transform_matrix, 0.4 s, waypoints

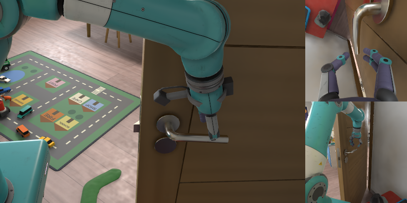R 514 24 440, 31 18 -93, 7 97 21, 30, tips 0 -22 123, 10 22 123, -10 22 123. Camera 316 -370 789, 16 80 -58, 99 -15 6
matrix: -0.948 0.071 0.310 0.514 0.131 0.975 0.179 0.024 -0.289 0.211 -0.934 0.440; gripper: 0.030; thumb: 0.000 -0.022 0.123; index: 0.010 0.022 0.123; middle: -0.010 0.022 0.123

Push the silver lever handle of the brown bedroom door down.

matrix: -0.949 0.073 0.308 0.520 0.133 0.975 0.179 0.027 -0.287 0.211 -0.934 0.430; gripper: 0.032; thumb: 0.000 -0.024 0.123
